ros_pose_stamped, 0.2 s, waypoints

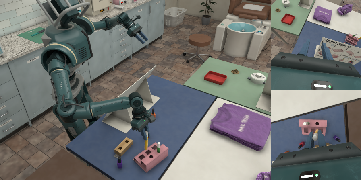R 514 -457 990, 25 -14 -96, -52 -85 -1, 15. L 474 216 1195, 72 -34 -61, -43 -90 -1, 40. Base. Camera 535 -1245 1841, -7 81 -59, 100 8 -2
right_pose: {position: {x: 0.5143, y: -0.4567, z: 0.9903}, orientation: {x: 0.952, y: -0.270, z: 0.142, w: 0.035}}
right_gripper: {position: 0.0148}
left_pose: {position: {x: 0.4739, y: 0.2162, z: 1.1946}, orientation: {x: 0.875, y: -0.199, z: 0.430, w: 0.095}}
left_gripper: {position: 0.0397}
base: {forward: 0.0000, left: 0.0000, turn_left: 0.000}

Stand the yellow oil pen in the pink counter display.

right_pose: {position: {x: 0.5373, y: -0.4778, z: 0.9941}, orientation: {x: 0.940, y: -0.305, z: 0.145, w: 0.044}}
right_gripper: {position: 0.0002}
left_pose: {position: {x: 0.4739, y: 0.2163, z: 1.1945}, orientation: {x: 0.875, y: -0.199, z: 0.430, w: 0.095}}
base: {forward: 0.0001, left: 0.0002, turn_left: 0.000}
